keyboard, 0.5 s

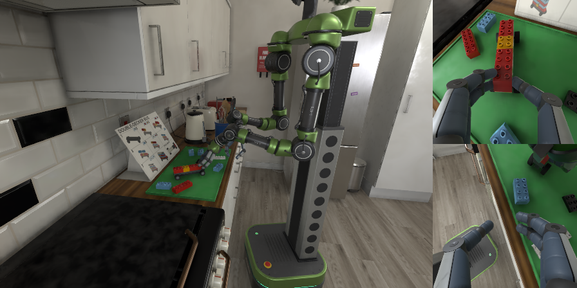R 92 485 1103, -34 80 -50, -90 -12 42, 38, tips 0 -28 145, 12 27 147, -12 27 147. L -84 492 999, -61 70 -37, -33 20 92, 23, tips 0 18 143, 12 -22 146, -12 -23 146. Base. Camera 1460, 0 35 94, 100 0 0

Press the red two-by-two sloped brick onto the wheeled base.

L> f1 i1 j1 x15
